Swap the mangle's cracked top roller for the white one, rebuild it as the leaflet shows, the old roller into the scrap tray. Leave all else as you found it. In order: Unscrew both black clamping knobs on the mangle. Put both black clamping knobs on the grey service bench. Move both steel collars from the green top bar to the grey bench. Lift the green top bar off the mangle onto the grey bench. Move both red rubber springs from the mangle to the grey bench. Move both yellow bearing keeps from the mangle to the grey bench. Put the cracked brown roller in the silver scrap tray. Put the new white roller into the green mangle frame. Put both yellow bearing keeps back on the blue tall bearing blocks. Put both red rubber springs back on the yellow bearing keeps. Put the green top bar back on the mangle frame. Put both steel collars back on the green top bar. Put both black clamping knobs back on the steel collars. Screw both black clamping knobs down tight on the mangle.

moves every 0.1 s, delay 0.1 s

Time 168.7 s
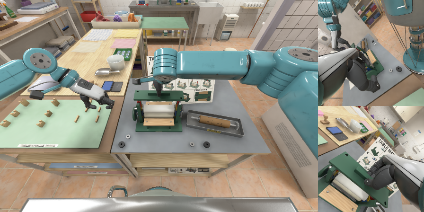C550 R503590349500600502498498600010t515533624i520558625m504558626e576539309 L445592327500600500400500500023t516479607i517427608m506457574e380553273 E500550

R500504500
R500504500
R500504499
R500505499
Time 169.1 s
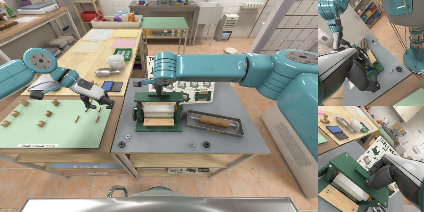C550 R503593349500600502498498600010t515533624i520558625m504558626e576540309 L445592327500600500400500500023t516479607i517427608m506457574e380553273 E500550

R500505500
R500505500
R500504500
R500504499
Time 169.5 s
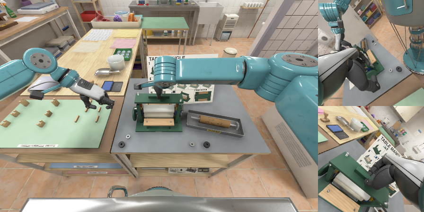C550 R503595349500600502497498600010t515533624i520558625m504558626e575542309 L445592327500600500400500500023t516479607i517427608m506457574e380553273 E500550

R500504500
R500505500
R500504500
R500502499
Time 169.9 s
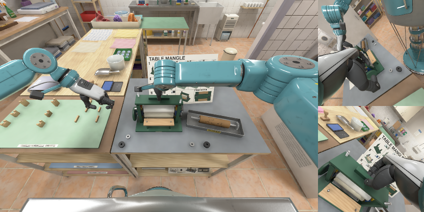C550 R503598349500600502497498600010t515533624i520558625m504558626e575543309 L445592327500600500400500500023t516479607i517427608m506457574e380553273 E500550

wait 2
R500499500
hold
R500500500t501517494i500489496m500494497
Rt500506498i500496499m500498499
Rt500499500i500501500m500501500
Rt500499500i500501500m500501500
Rt500498500i500502500m500502500
Rt500498500i500502500m500503500
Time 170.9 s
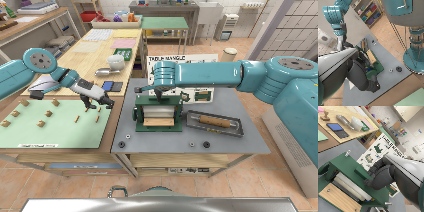C550 R503598349500600502497498600015t515530624i521560626m504560626e575543309 L445592327500600500400500500023t516479607i517427608m506457574e380553274 E500550

Rt500495500i500507500m500507500
Rt500493500i500509500m500509500
Rt500495500i500507500
Rt500498500
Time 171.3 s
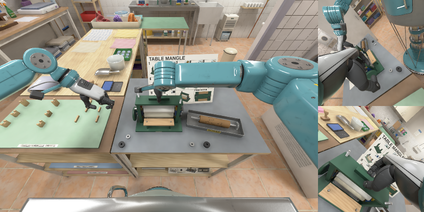C550 R503598349500600502497498600029t515524624i521568626m504569626e575543309 L445592327500600500400500500023t516479607i517427608m506457574e380553274 E500550

Rm500501500
hold
R500499500
R500494500 L500499500
R500487500e499489501 L500497500
R500481500i501500500 L500495500
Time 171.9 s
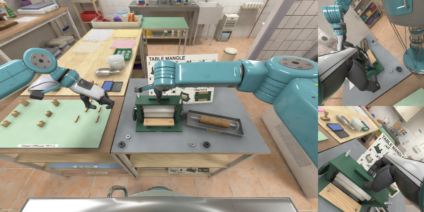C550 R503596349500600502497498600030t515524624i521569626m504570626e575541309 L445592327500600500400500500023t516479607i517427608m506457574e380552274 E500550

R501479499500499499500 L500493500
R504481497500496499500 L500492500
R508485493500491500500 L501492500
R514492487499483500500 L503492499
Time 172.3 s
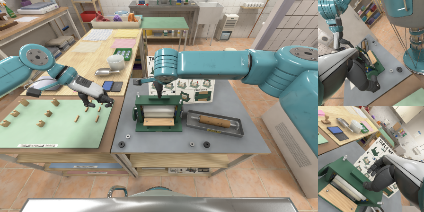C550 R504588348500600502493498600030t515524624i521569626m504570626e579537308 L445589327500600500400500500023t516479607i517427608m506457574e380551274 E500550

R521499481499476500500 L505493499
R525502478499472500500 L509497498
R526503478499471500500e545500480 L513501496
R525503478500471500500e541498478 L516504495
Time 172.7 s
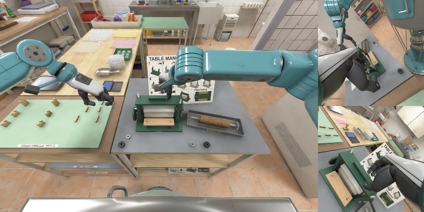C550 R513587340500600501459499591030t515524624i522569626m504570626e597537302 L448587326500600500400500500023t516479607i517427608m506457574e380551275 E500550

R524503478500471500500 L517505495
R525503478499471500500 L516505496
R525503478499472500500 L514504496
R525503478499472500500 L511503497
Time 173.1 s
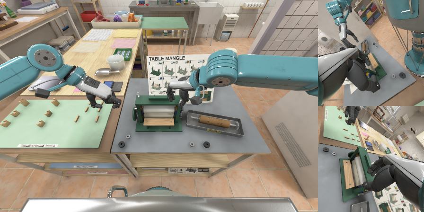C550 R523589331500600501425499566030t515524624i522569626m504570626e613537291 L454589324500600500400500501023t516479607i517427608m506457574e382553278 E500550

R524503479499471499500 L509503497
R524503479499471499500 L508502498
R524503479499472500500 L506502498
R522502481499475500500 L505502499
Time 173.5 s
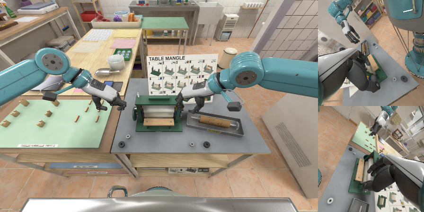C550 R533590322500600501404500530030t515524624i522569626m504570626e621539282 L458590323500600500400500500023t516479607i517427608m506457574e383554279 E500550

R518502484499479499500 L504501499
R512502489498485499500 L503501499
R508501493499491499500
R504501497499495500500
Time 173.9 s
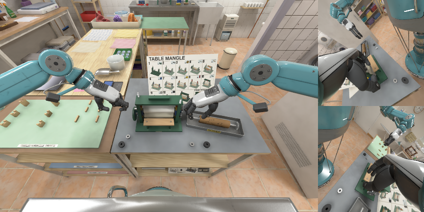C550 R540590316500600500400500503030t515524624i522569626m504570626e624540279 L460591323500600500400500500023t516479607i517427608m506457574e384554279 E500550

hold
hold
L500500500
hold
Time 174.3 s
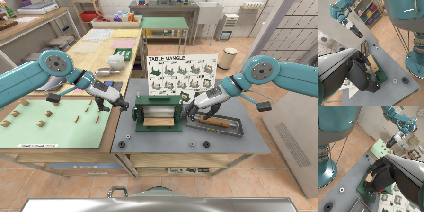C550 R541590315500600500400500500030t515524624i522569626m504570626e624540279 L460591323500600500400500501023t516479607i517427608m506457574e384554279 E500550

hold
Rt500499500i499502500m500499499
Rt500491502i499511502m500491494
Rt500479502i497524501m501478477
Rt500469500i495531499m501477462
Rt500472497i495525496m502485461
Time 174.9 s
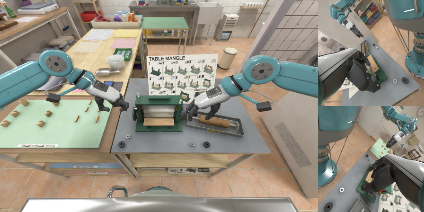C550 R541590315500600500400500500050t515505626i519591627m505549603e624540279 L460591323500600500400500501023t516479607i517427608m506457574e384554279 E500550

Rm501496475
Rm501498489
Rm500499494
Ri500501500m500499496
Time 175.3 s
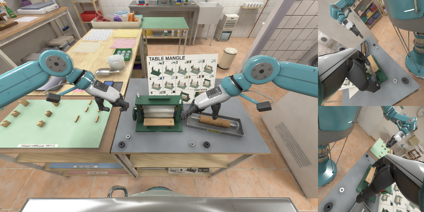C550 R541590315500600500400500500071t515488623i515605624m506543577e624540279 L460591323500600500400500501023t516479607i517427608m506457574e384554279 E500550

R500501500t501507501i500491502m500500497 L500501500
R501506499t501513501i500485502 L501506500
R502513498t501515500i500484498 L501513500
R503521497t500512495i500488492e502504497 L501521500
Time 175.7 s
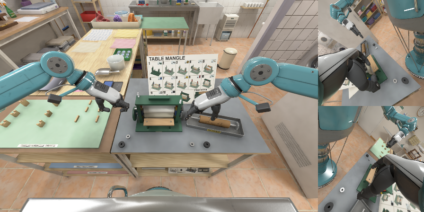C550 R541593315500600500400500500052t516500624i515591625m506543575e624541278 L460593323500600500400500501023t516479607i517427608m506457574e384555279 E500550

R504527497501501500500t500512489i500489485 L501527500
R505529496t500512484i501489485 L502529500
R505529496t500510487i501490490 L502529500
R505529496t500507492i500497496 L502529499
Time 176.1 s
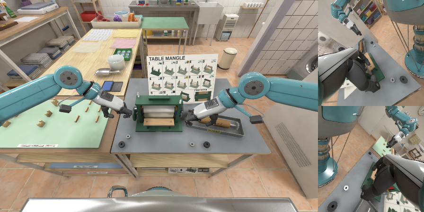C550 R543605313500600500400500501030t516515610i516576608m506543575e625545277 L461605323500600500400500500023t516479607i517427608m506457574e385560278 E500550

R504529496t500503497i500497499 L502530499e502508498
R504530496t500503499 L502530499
R504531496t500503499i500496499m500500499 L501530500
R503532498t500502500i500499500 L501533500
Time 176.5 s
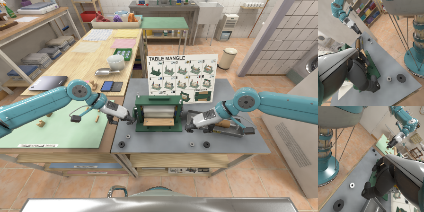C550 R545618312500600500400500501024t516519607i516573607m506543574e625550275 L462618322500600500400500501023t516479607i517427608m506457574e386564277 E500550

R502534499t500502499i500497499 L500534500
R501535499t501500500i500501500e494512504 L500535499
R500535500m500500501 L500535500
R500532500 L501532500
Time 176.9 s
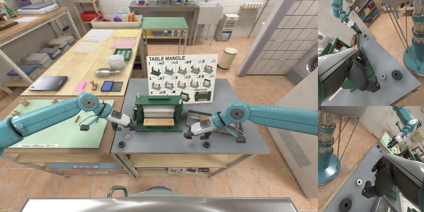C550 R545633311500600500400500501022t517521606i517573607m506543574e622556277 L462633322500600500400500501023t516479607i517427608m506457574e389571276 E500550

R500527500 L501526500
R500518500 L500518500
R500510500 L500511500
R500505500
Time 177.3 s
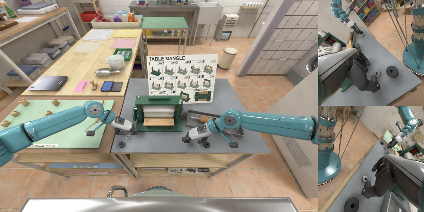C550 R545641311500600500400500501023t517520606i517573607m506543575e621560278 L462641322500600500400500500023t516479607i517427608m506457574e391574276 E500550

hold
hold
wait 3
R500504501 L499505500
R500509501500500499500t500503500i500498500m500500499 L499510500
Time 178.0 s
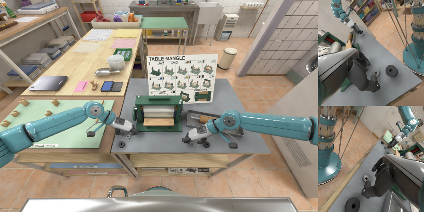C550 R545642311500600500400500501023t517520606i517573607m506543575e620561278 L462642322500600500400500500023t516479607i517427608m506457574e391575276 E500550

R499513501t500501500i500499500 L499514500
R499515501t500504499i500497499 L500515500
R500512500t499500500i500500501 L500512500500500499500
R500507500m500500501 L500507500
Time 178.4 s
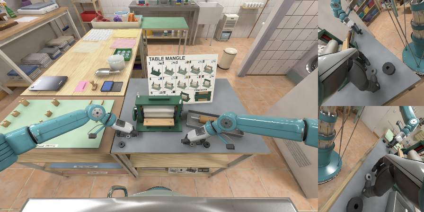C550 R545647312501600500400501501019t517523606i517571607m506543574e618564278 L462647322500600500400500501023t516479607i517427608m506457574e393577275 E500550

R500503500t500499501i500501501
hold
hold
Rt500503500i500497500 Lt501497500i500503500
Rt500505500i500495500 Lt501495500i500505500
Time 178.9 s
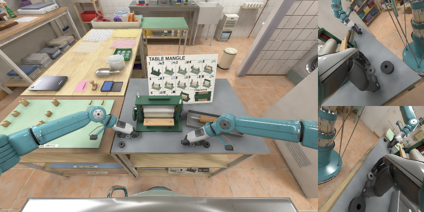C550 R545649312501600500400501501020t517522607i517572608m506543575e618564278 L462649322501600500400501500023t516479607i517427608m506457574e393578275 E500550

Li500505500
Ri501495500 Li501505500
Ri501495500 Lt500498500i501505500
Rt501501500i501495500 Li500505500
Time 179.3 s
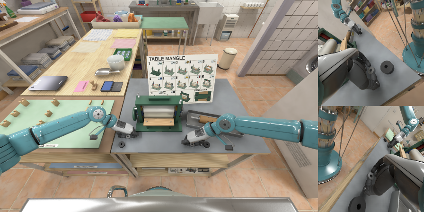C550 R545649312501600500400501501013t517527607i517566608m506543575e618564278 L462649322501600500400501500015t517474607i517433608m506457574e393578275 E500550

Rt501502500i501495500 Lt500498500i500505500
Rt500503500i500495500 Lt500497500i500505500
Rt500500499i500499499 Lt501496500i501505500
Rt500502498i500498498m500500498 Lt500501499i500501499
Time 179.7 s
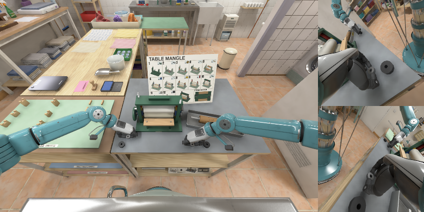C550 R545649312501600500400501501009t517528607i518562609m506543575e618564279 L462649322501600500400501500010t517472607i518438608m506457574e393578275 E500550

Rt501504497i501496497m500500497 Lt500499498i500502498m500500499
Rt501505498i501495498m500500497 L500501500t500496498i501504497m500500497
Rt500505499i501494498m500500497 Lt501494498i501505498
Rm500500497 Lm500500497
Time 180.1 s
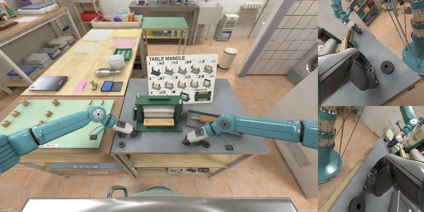C550 R545649312501600500400501501008t518530606i518562608m506543572e618564278 L461649322501600500400501500009t517471606i518438607m506456572e393578275 E500550

R500499500i501493497m500500497 L500499500i501506498m500500497
R500494500m500500497 L500494500t500498499i501505498m500500497
R500487500 L500488500t499500500i500504499m500500497
R500480500m500500497 L500480500m500500497
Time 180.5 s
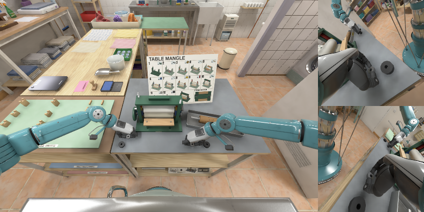C550 R545647312501600500400501501008t518530607i518562608m506543568e619563278 L462647322501600500400501500008t518470606i518438608m506456569e392577275 E500550

R500473501e506485500 L500473501m500499498e493486504
R498465504m500500497e506481502 L502464504t499499499i501504498
R497458506 L503458506
R495453508499499500500 L505453508
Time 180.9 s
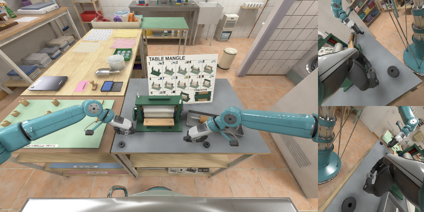C550 R545634313501600501400501501008t518530607i518562608m506544565e622555278 L462634323501600500400501500009t518471607i518438608m506456566e389570277 E500550

R494450510m500501498 L505450510
R494448511 L506448511
R494448512e500477506 L506448512
R494449512 L506449512
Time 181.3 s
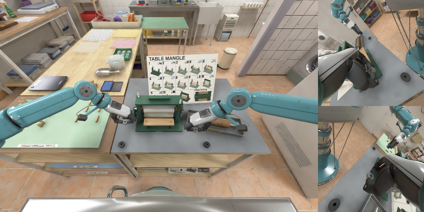C550 R542612317501600500400501500008t518530607i518562608m506544563e622547280 L464613327501600500400501500009t517471607i518438608m506456566e389563282 E500550

R492451514 L508451514
R487462524 L513461524e518483524
R481475535 L518474535
R478491542 L521491541t500498499
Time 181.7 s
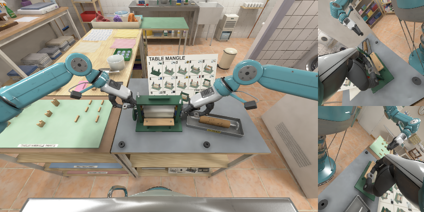C550 R538594326501600500400501500008t518530607i518562608m506544563e616541288 L469594336501600500400501500009t517471607i518438608m506456566e397556292 E500550

R478501541 L521502541i501505498m500500499
R482506533 L517505533t500497498i501505497m500500498
R487505524 L513505524t500497498i501506497
R492504515e487499509 L508503515t500496498m500500498
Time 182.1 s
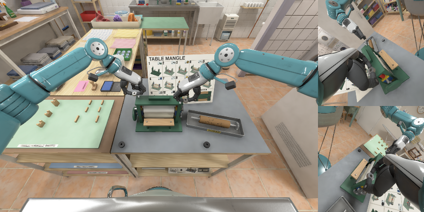C550 R529594341501600499400501500008t518530607i518562608m506544563e604543297 L477594351501600499400501501009t518470606i518438608m506455565e410556300 E500550

R495502509 L505502509i501507496
Lt500498499i501506497
Lt499499499i500504498
Lt499500499m500500501
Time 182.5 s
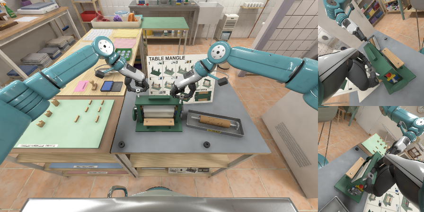C550 R528594344501600500400501500008t518530607i518562608m506544563e602542298 L478595355501600500400501501008t518470607i518438608m506455564e413556301 E500550

Lm500500502
Li501504498
Lm500500502
hold
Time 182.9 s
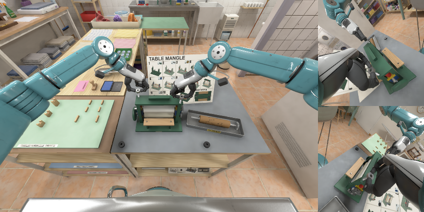C550 R528595344501600500400501500008t518530607i518562608m506544563e602542298 L478595354501600500400501500009t517471606i518438608m506456565e413556301 E500550

hold
R500501500 L499501501
R499503501501501500500 L498503502t500498499
R499505501 L499504502i501504498m500500499
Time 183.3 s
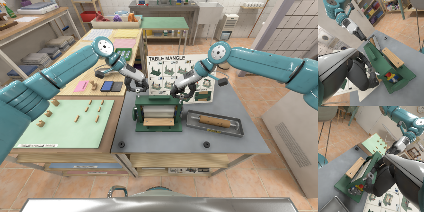C550 R528595344501600500400501501008t518530607i518562608m506544563e603542298 L478595355501600500400501500009t517471606i518438608m506456566e413556301 E500550

R499505500 L500504501
R500505500 L500505500
R500506500 L500505500
R500506500 L500505500
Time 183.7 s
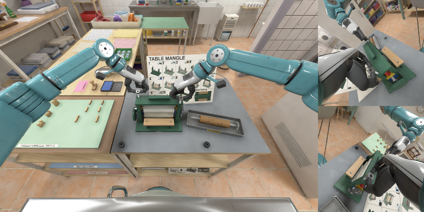C550 R527597344501600501400501501008t518530607i518562608m506544563e602543298 L478597355501600500400501500009t518470606i518438608m506456565e413557301 E500550

R500505500 L500505500
R500505500 L500506500
R500505500 L500506500
R500506500 L500505500
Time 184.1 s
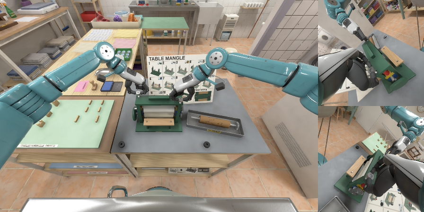C550 R527600344501600501400501501008t518530607i518562608m506544563e602545298 L478600355501600500400501500009t518470606i519438608m506456565e413558301 E500550

R500506500 L500505500
R500505500t498504498m500501500 L500505500
R500505500 L500506500
R500505500 L500505500
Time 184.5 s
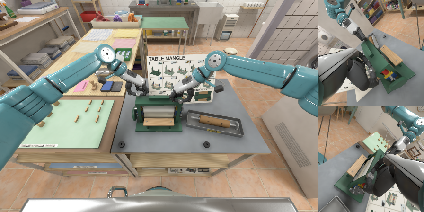C550 R527602344501600501400501501009t517530607i518562608m506545563e602546298 L478602355501600500400501500009t518470606i518438608m506456565e413559301 E500550

R500505501 L500505500
R500503501
L500502500
Lt499500500i500504498
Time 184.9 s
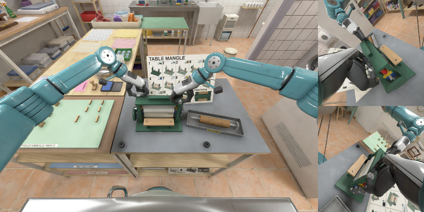C550 R527603345501600501400501501009t517530607i518562608m506545563e602547299 L478603355501600500400501500009t518470606i519438608m506456565e413560301 E500550

Lm500500501
Lt499499499i500505498
R500500501 Lt500497499i501505498m500500499
hold
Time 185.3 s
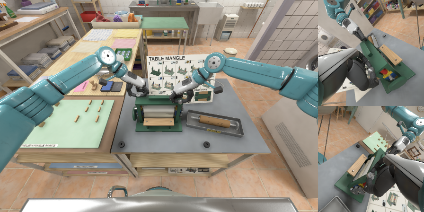C550 R527603345501600501400501501009t517530607i518562608m506545563e602547299 L478603355501600500400501500009t517471607i518438608m506456566e413560301 E500550

Lm500500498
hold
hold
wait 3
Rt500503498
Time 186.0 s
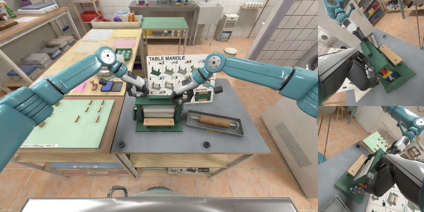C550 R527603345501600501400501501009t517530607i518562608m506545563e602546298 L478603355501600500400501500009t518470607i518438608m506456564e413560301 E500550

Rt500502499i500497499 Lt500499499i500503499
Rt500499500i500500501 Lt500501500i500500501
Ri500501500 Li500499500
Rt499498500i500502500 Lt500502500i500498500
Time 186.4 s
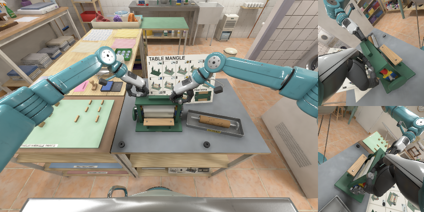C550 R527603345501600501400501501010t517529607i518563609m506545563e602546298 L478603355501600500400501500010t518471607i518438608m506456564e413560301 E500550

Rt499498499i500502499 Lt500503500i500497500
Rt499496500i499504500 Lt500504501i500496500
Rt500494500i499507500m500499505 Lt499507500i499491500m500501504
Ri499506500m500499506 Lt499504500i498490500m500501507
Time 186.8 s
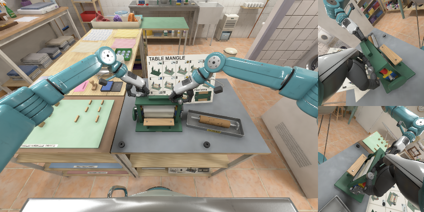C550 R527603345501600501400501501016t516525607i517567608m506545564e602546298 L478603355501600500400501500016t518476607i518433607m506456565e413560300 E500550

Rt501498500m500500506 Li498492500m500501507
Rm500500506 Lt500499499i499495500m500500506
R500497500m500499505 L500497500i499497500
R500492499m500499504 L500491500i499499500
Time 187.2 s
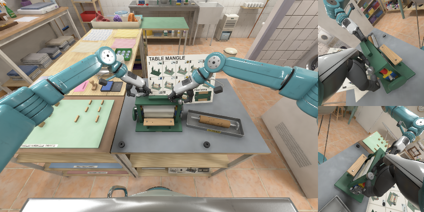C550 R527603345501600501400501501020t517523607i517571608m506544572e602546298 L478603355501600500400501501022t517478606i516425607m506457573e413560300 E500550

R500483500 L500481501i500502500m500500501
R500474500m500500501 L500472501i501504500m500500501
R500471500m500500501 L500470500
R500474500 L500475500
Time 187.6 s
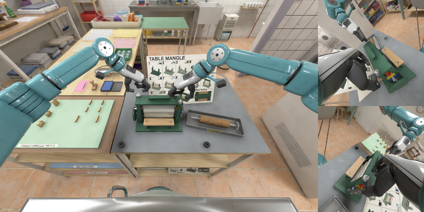C550 R527593345501600501400501501019t517523607i517571608m506544574e603542298 L478593355501600500400501500020t517477606i517428607m506457574e413555302 E500550

R505482495 L497482494
R513489488 L492488484
R524495478e527495481 L485494472
R533499470e534497472 L480499461e463503478
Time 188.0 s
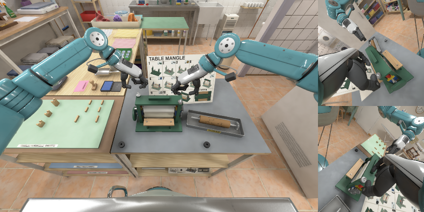C550 R533587339501600501400501501019t517523607i517571608m506544574e609539294 L475587349501600500400501500019t517477606i517429607m506457574e406554298 E500550

R538502465e537500466 L477502454e460502472
R539504464e536501462 L475504452e461502468
R539507464499499501500e533502460 L475507453e464502466
R538510465 L476510455499500500500e466500464
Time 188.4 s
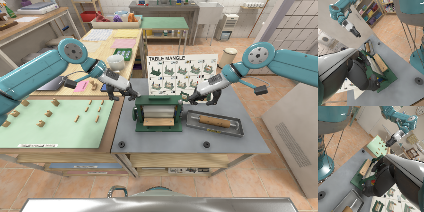C550 R549589325500600501400500501019t517523607i517571608m506544574e624540278 L464589329500600501400500500019t517477606i517429607m506457574e389555285 E500550

R532521471 L480521461
R524536478 L485536471
R516547486 L490546482
R511551492499500499500 L493551489
